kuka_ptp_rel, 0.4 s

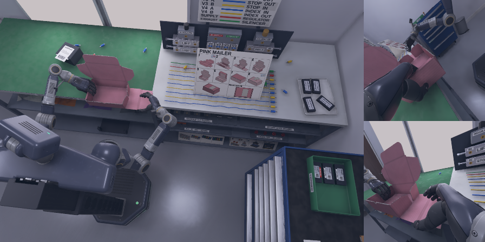R joints 55 19 -22 90 81 -86 -11, 480 -234 901, 7 87 -49, 97 6 24, 74, tips 15 3 124, 21 91 125, 4 93 125, -12 92 121, -27 92 108. L joints 18 51 -24 61 72 -106 -80, 525 108 873, -3 -23 -97, 17 96 -24, 2, tips 18 -47 118, 19 -64 124, 4 -62 124, -12 -61 120, -27 -62 108. Torso joints 520. Base. Camera -122 -560 2140, 38 5 -92, 11 -99 -1

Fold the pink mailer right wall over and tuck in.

R: PTP_REL {A1 7.32, A2 -15.46, A3 5.50, A4 14.26, A5 -3.33, A6 -1.88, A7 6.31}
R: GRIP(58.4)
R: SET_thumb({thumb_x 0.0, thumb_y 4.9, thumb_z -0.3})
R: SET_index({index_x -0.7, index_y -5.7, index_z -0.1})
R: SET_middle({middle_x 0.0, middle_y -8.3, middle_z -0.2})
R: SET_ring({ring_x -0.1, ring_y -7.6, ring_z 0.0})
R: SET_little({little_x 0.1, little_y -7.1, little_z 1.4})
L: PTP_REL {A1 -0.02, A2 0.04, A3 0.00, A4 -0.10, A5 0.00, A6 0.02, A7 -0.04}
L: GRIP(0.0)
